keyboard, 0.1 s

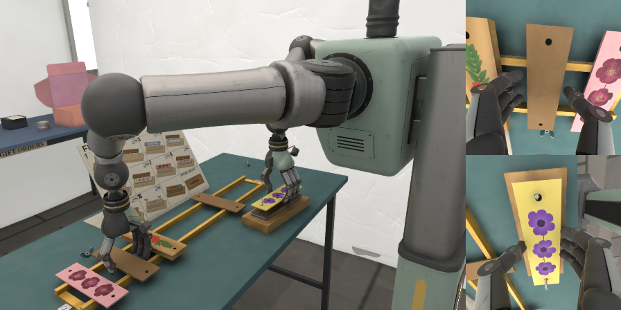R 134 478 1027, 3 100 -2, 74 -4 -67, 54, tips 0 -37 145, 23 34 147, 0 35 146, -23 34 146. L -284 522 754, 1 100 2, -57 2 -82, 66, tips 0 43 145, 23 -41 147, 0 -41 147, -23 -42 147. Base. Camera 554, -1 32 95, 100 3 0

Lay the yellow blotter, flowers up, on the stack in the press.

R> f1 w1 x15
